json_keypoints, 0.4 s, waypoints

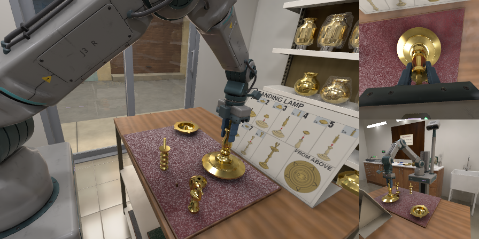R 642 -11 154, -1 0 -100, -8 -100 0, 29. Camera 197 -387 447, 49 77 -40, 85 -52 6
{"arm": {"points": [642.7, -10.7, 273.7, 644.0, 13.7, 153.7, 640.1, -35.1, 153.7]}}

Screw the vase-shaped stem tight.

{"arm": {"points": [642.6, -10.8, 272.6, 647.5, -2.1, 152.6, 636.8, -19.0, 152.6]}}
